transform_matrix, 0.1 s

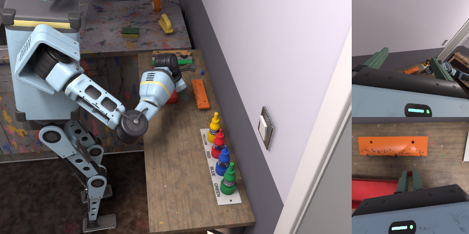R 493 -184 960, 39 4 -92, 12 -99 1, 13. L 473 211 1312, 67 -73 -11, -72 -68 13, 110. Base. Camera 178 -1293 1898, 18 72 -68, 97 -24 0
right matrix: 0.914 0.116 0.389 0.493 0.109 -0.993 0.040 -0.184 0.391 0.006 -0.920 0.960; gripper: 0.013
left matrix: 0.171 -0.718 0.675 0.473 0.014 -0.683 -0.730 0.211 0.985 0.134 -0.107 1.312; gripper: 0.110
base: 0.000 0.000 0.000

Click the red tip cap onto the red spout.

right matrix: 0.921 0.050 0.386 0.492 0.048 -0.999 0.016 -0.226 0.386 0.004 -0.922 0.989; gripper: 0.000
left matrix: 0.171 -0.718 0.675 0.472 0.013 -0.683 -0.730 0.211 0.985 0.134 -0.108 1.313
